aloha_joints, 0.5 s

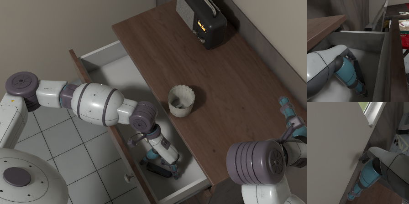R joints 87 103 1 123 -105 104 -26, 509 -592 1327, 92 -2 -40, -21 -88 -43, 119, tips 21 -14 152, 30 130 154, 6 130 155. L joints 114 14 -89 106 95 -61 -1, 491 -234 758, -28 14 -95, 9 99 12, 82, tips 22 12 152, 21 -127 154, 8 -54 92. Torso joints 271. Camera 44 -377 2102, 47 16 -87, 29 -96 -3
[1.992, 0.241, -1.560, 1.844, 1.666, -1.070, -0.025, 0.69, 0.022, 0.012, 0.152, 0.021, -0.127, 0.154, 0.008, -0.054, 0.092, 1.521, 1.792, 0.013, 2.138, -1.837, 1.823, -0.459, 1.00, 0.021, -0.014, 0.152, 0.030, 0.130, 0.154, 0.006, 0.130, 0.155, 0.271]

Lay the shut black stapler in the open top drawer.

[2.098, 0.237, -1.478, 1.868, 1.774, -1.139, 0.023, 0.69, 0.022, 0.012, 0.153, 0.021, -0.127, 0.154, 0.008, -0.055, 0.092, 1.524, 1.791, 0.010, 2.139, -1.838, 1.824, -0.459, 1.00, 0.021, -0.014, 0.152, 0.030, 0.130, 0.154, 0.006, 0.130, 0.155, 0.271]
